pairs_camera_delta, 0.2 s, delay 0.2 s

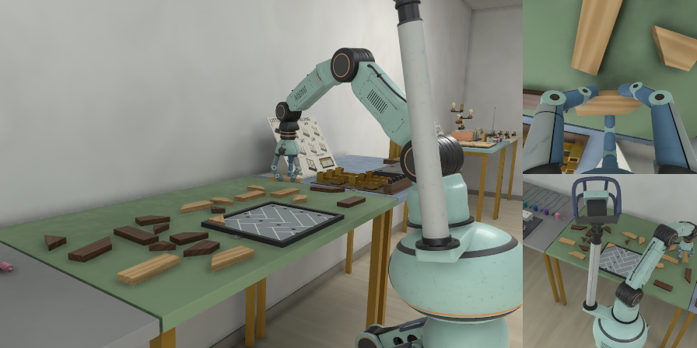R 98 14 1596, -1 98 21, -67 -16 72, 45, tips 0 -28 145, 23 10 145, -33 19 147. Base. Camera 1130, 2 -99 -17

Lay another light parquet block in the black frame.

position x=-36 y=+15 z=-108 rotation rx=-1.2 ry=-25.2 rz=-4.1 grip=-15 thumb thumb_x=+0 thumb_y=+4 thumb_z=-1 index index_x=-8 index_y=+2 index_z=-2 middle middle_x=+14 middle_y=-8 middle_z=-3 | base forward=+0 left=+0 turn_left=+0.0
